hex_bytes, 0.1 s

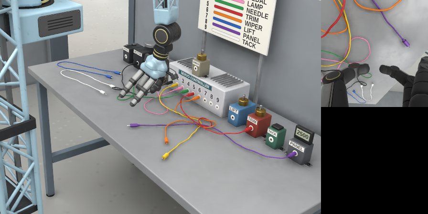R -15 771 1645, -22 96 15, -66 -4 -75, 24, tips 0 -25 158, 30 123 158, 0 23 160, -30 124 157. Camera 866, 2 45 89, 100 -4 0

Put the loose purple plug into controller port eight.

8328B180977A80A653D79800800800800800800800800800800800800
